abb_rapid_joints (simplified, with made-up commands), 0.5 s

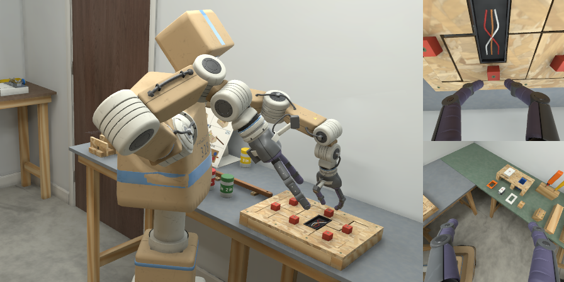R joints 34 114 17 142 -79 17 -122, 322 -435 1280, 68 -7 -73, -4 -100 6, 126, tips 0 -74 146, 0 74 147. L joints 88 3 -112 41 -74 -6 92, 550 252 947, 22 27 -94, -78 63 0, 37, tips 0 28 146, 0 -26 146. Torso joints 596. Base. Camera 160 -1376 1675, -3 95 -31, 100 5 7
T_ROB_R: MoveAbsJ [33.6,113.7,17.2,141.7,-78.7,17.1,-122.1], v10, fine, tool0;
T_ROB_R: g_MoveTo 126.1;
T_ROB_R: Set_thumb [0.0,-74.4,146.1];
T_ROB_R: Set_index [0.0,73.6,146.7];
T_ROB_L: MoveAbsJ [87.6,2.8,-111.7,40.7,-73.7,-5.9,91.7], v10, fine, tool0;
T_ROB_L: g_MoveTo 37.2;
T_ROB_L: Set_thumb [0.0,27.8,145.5];
T_ROB_L: Set_index [0.0,-26.0,146.2];
Set_torso [595.9];
Set_base [0.0,0.0,0.0];

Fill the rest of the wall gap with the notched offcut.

T_ROB_R: MoveAbsJ [33.9,113.5,16.5,142.2,-78.5,16.7,-121.9], v10, fine, tool0;
T_ROB_L: MoveAbsJ [103.7,17.1,-113.2,74.6,-75.1,-0.8,108.2], v300, fine, tool0;
T_ROB_L: g_MoveTo 79.7;
T_ROB_L: Set_thumb [0.0,48.0,145.5];
T_ROB_L: Set_index [0.0,-48.3,146.2];
Set_torso [598.3];
Set_base [-0.2,0.1,0.0];
